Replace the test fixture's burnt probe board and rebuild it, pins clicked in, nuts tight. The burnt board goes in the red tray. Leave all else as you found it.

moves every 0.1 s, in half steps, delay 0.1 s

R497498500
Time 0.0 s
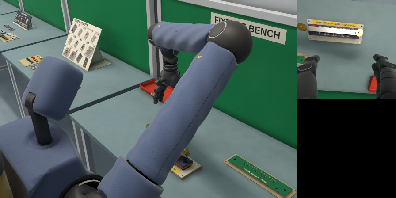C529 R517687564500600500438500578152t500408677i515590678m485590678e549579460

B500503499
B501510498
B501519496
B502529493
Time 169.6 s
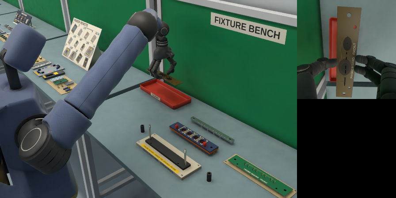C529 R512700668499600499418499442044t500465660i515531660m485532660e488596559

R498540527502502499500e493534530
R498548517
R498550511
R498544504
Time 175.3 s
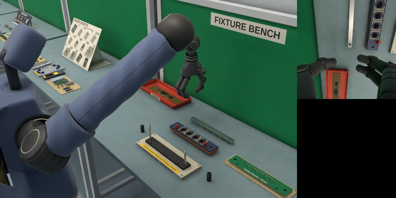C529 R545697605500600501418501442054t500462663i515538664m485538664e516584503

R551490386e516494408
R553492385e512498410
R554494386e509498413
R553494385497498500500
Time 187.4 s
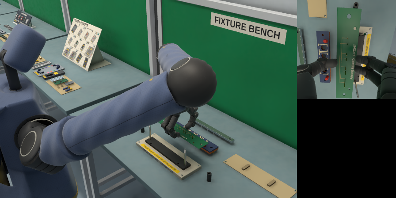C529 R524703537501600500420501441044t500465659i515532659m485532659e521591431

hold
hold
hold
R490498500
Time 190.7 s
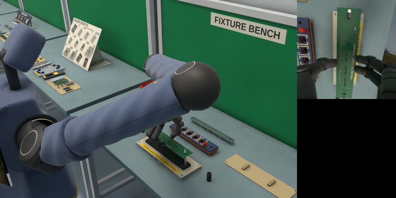C529 R509713535499600500420499441044t500465659i515532659m485532659e524595432

R498536501e510516507
R497540502
R496540501
R497536500
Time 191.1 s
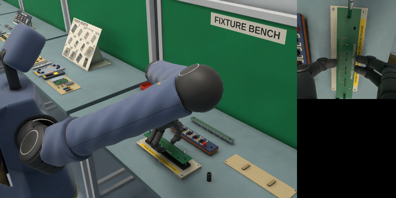C529 R509721535499600500420499440044t500465659i515532659m485532659e526597434

R497526500
R497516500
hold
hold
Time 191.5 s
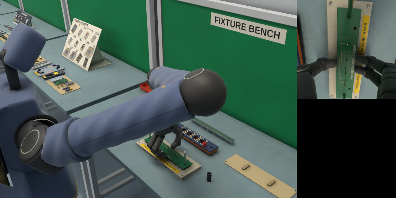C529 R509726535499600500420499441044t500465659i515532659m485532659e528601436

hold
R498498501
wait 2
Rt500501500m500499500
Rt500500501i500499500m500499500
Rt500499501i500502500m500502500
Rt500497505i500503502m500503502
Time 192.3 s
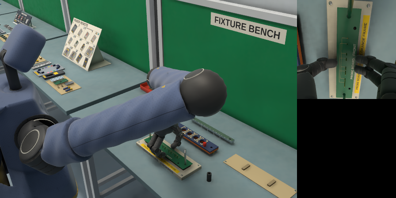C529 R509726535499600500420499441045t500465659i515532659m485532659e528601436

hold
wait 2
Rt500500499
R497492502t500501498
R497480502t500501499
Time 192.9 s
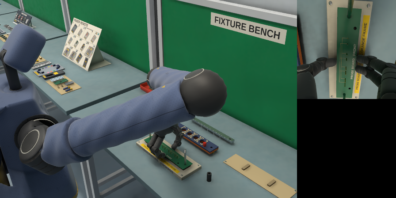C529 R509726535499600500420499441050t500462663i515535661m485535661e528601436

R497466500t500501499i500502502m500502502
R497452500t500499500e482476483
R501448504
R506450508
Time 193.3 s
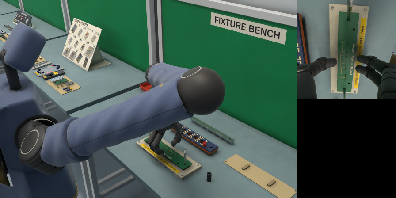C529 R509720535499600500420499441051t500463662i515536663m485536663e526598434

R514462515
R521474522
R531486531
R543494540e507498532
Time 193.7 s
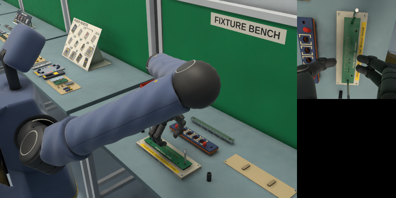C529 R513712538499600500420499441052t500462662i515537663m485537663e524594436

R556502551500498497500e511500544
R567506562e515506554
R572506566e517510560
R570506562e515510559
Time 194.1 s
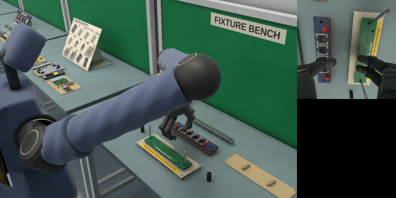C529 R525712548499600500420499440052t500462662i515537663m485537663e526594445

R557508552e513512550
R542510539e512514536
R525514523e510514523
R511518512
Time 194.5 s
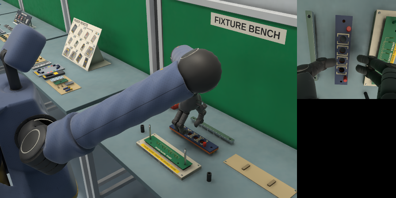C529 R538715560499600500420499440052t500462662i515537663m485537663e529596457

R502514506
R500506503
hold
hold
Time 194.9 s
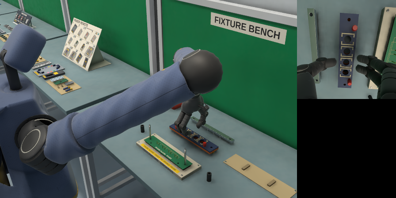C529 R540718561500600500420500440052t500462662i515537663m485537663e530597458

hold
R497510500
R497524500
R497536500
